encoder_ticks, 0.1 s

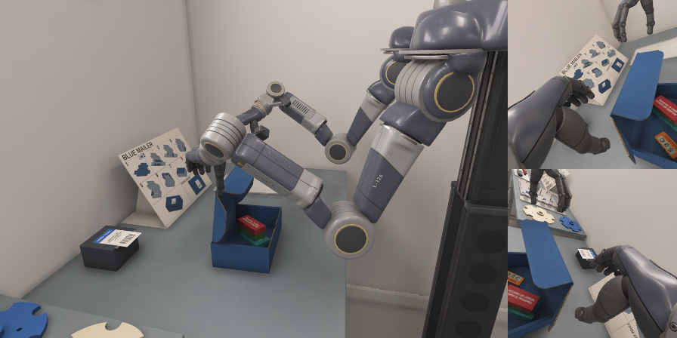R joints 16 36 -5 86 54 -91 -45, 557 -141 1084, 12 33 -94, 59 73 34, 73, tips 15 3 124, 21 91 125, 4 91 125, -13 91 122, -28 93 108. L joints 21 31 -9 94 53 -88 -38, 540 148 1083, 15 -31 -94, -67 66 -33, 73, tips 15 -3 124, 21 -91 125, 4 -91 125, -13 -92 122, -27 -93 108. Torso joints 697. Base. Camera 225 850 1388, 26 -90 -35, -96 -27 -3
2233,2461,1996,3023,2667,1010,1541,73,15,3,124,21,91,125,4,91,125,-13,91,122,-28,93,108,2284,2405,1942,3116,2647,1042,1613,73,15,-3,124,21,-91,125,4,-91,125,-13,-92,122,-27,-93,108,697,0,0,2048

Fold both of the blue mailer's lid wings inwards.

2219,2463,1988,2944,2670,1056,1473,73,15,3,125,21,91,126,4,91,125,-13,92,122,-28,92,108,2272,2400,1935,3044,2650,1092,1549,73,15,-3,124,21,-91,125,4,-91,125,-13,-92,122,-27,-93,108,697,0,0,2048
